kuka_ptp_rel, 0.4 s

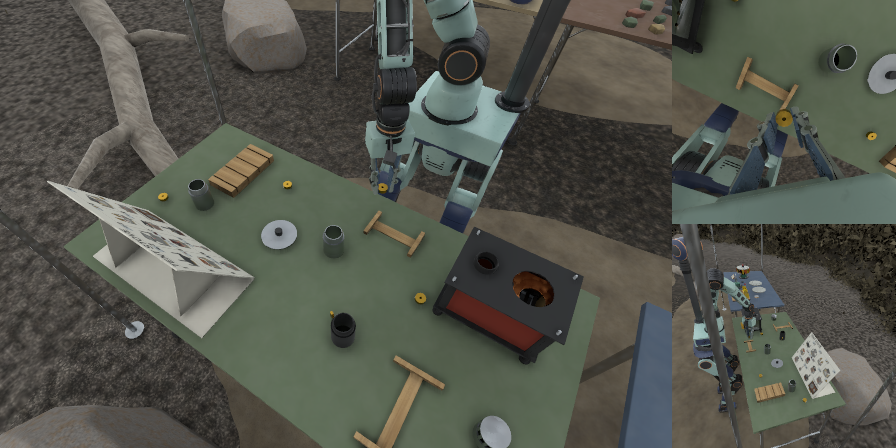R joints 77 29 74 145 -50 38 -5, 297 -46 175, -1 0 -100, 69 -73 -1, 27. Torso joints 356. Base. Camera 905 207 866, -50 -33 -80, -54 84 0

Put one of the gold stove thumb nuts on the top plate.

PTP_REL {A1 -13.39, A2 4.24, A3 10.30, A4 -6.23, A5 2.57, A6 10.78, A7 -10.05}
GRIP(14.4)
